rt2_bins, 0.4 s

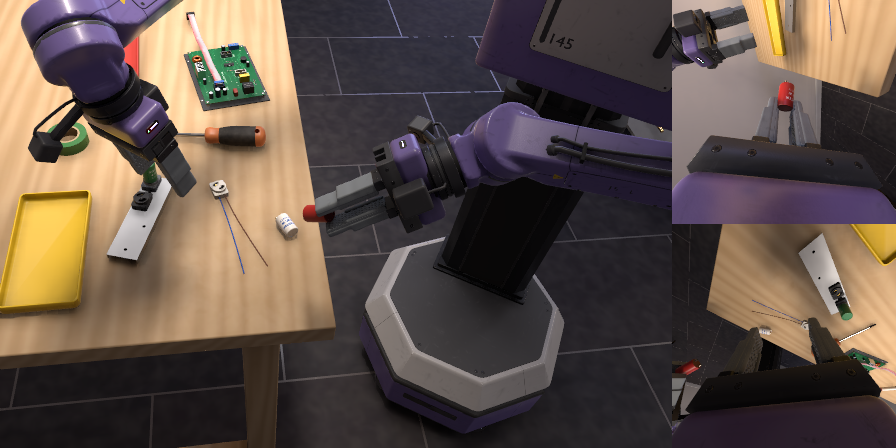R 530 -455 158, -21 19 -96, -20 -97 -15, 66. L 513 -231 185, 51 -73 -46, 4 56 -83, 20. Camera 942 -84 711, -61 -20 -77, -41 91 9

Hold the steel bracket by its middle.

0 127 99 95 114 159 178 77 121 139 126 211 106 94 255
